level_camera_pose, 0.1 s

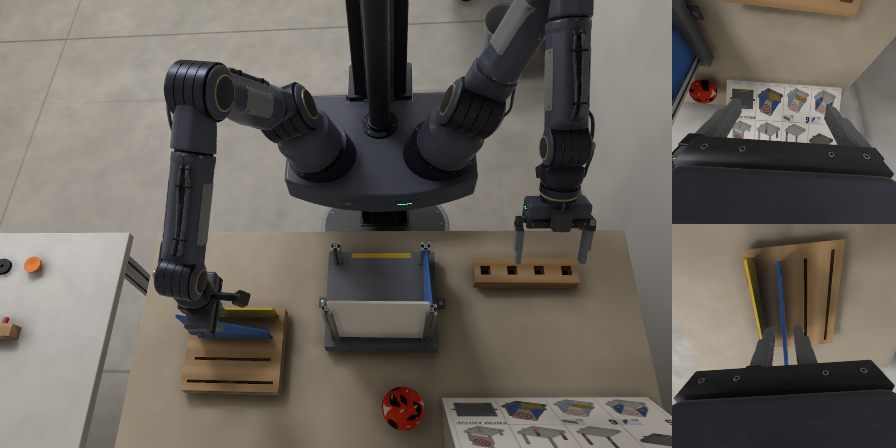R -342 1055 338, 0 100 0, -4 0 -100, 25. L 321 1005 428, -2 82 -58, 100 0 -4, 110. Base. Camera 2072, -8 89 46, 100 9 0
R415764335500600500496500400025 L580751357498582442600500496110 B500500500

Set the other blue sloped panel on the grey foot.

R414767335
